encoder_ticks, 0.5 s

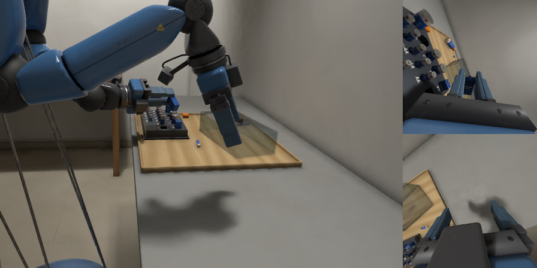R joints 1 -5 125 0 -96 18, 472 -221 938, 42 -1 -91, -29 -95 -12, 94. L joints -49 -28 103 -93 -67 -17, 398 164 909, 95 31 -5, 21 -48 85, 25. Torso joints 713. Base. Camera 272 -781 1121, 23 92 -32, 97 -22 7
2055,1993,3472,2045,957,2247,94,1495,1731,3219,988,1291,1859,25,713,0,0,2048

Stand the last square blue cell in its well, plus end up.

2055,1993,3472,2045,958,2247,94,1568,1670,3203,832,1485,1540,0,713,0,0,2048
